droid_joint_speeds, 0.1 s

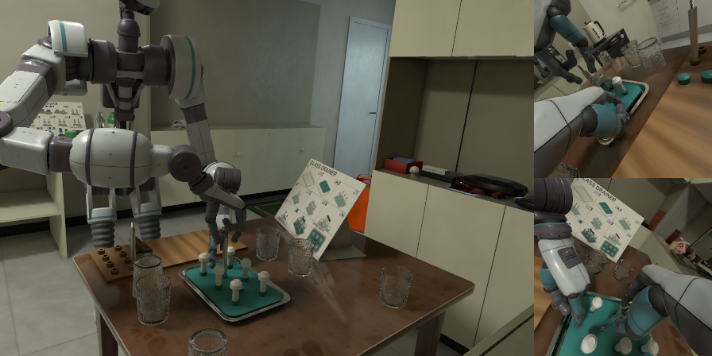R joints 77 27 -85 100 68 -49 -5, 597 132 142, 0 2 -100, 24 97 2, 12, tips 22 36 153, 23 82 155, 9 54 93. L joints -2 19 -7 125 23 -67 -8, 464 174 24, 3 -3 -100, -91 41 -4, 0, tips 45 -95 117, 40 -136 150, 8 -50 80. Torso joints 536. Base. Camera 1494 -330 572, -81 53 -24, 53 85 7

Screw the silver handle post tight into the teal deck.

[0.00, 0.00, 0.00, 0.00, 0.00, 0.00, 0.00, 0.90, 0.000, 0.000, 0.000, 0.000, 0.000, 0.000, 0.000, 0.000, 0.000, 0.00, 0.00, 0.00, 0.00, 0.00, 0.00, 0.00, 1.00, 0.000, 0.000, 0.000, 0.000, 0.000, 0.000, 0.000, 0.000, 0.000, 0.000, 0.000, 0.000, 0.00]
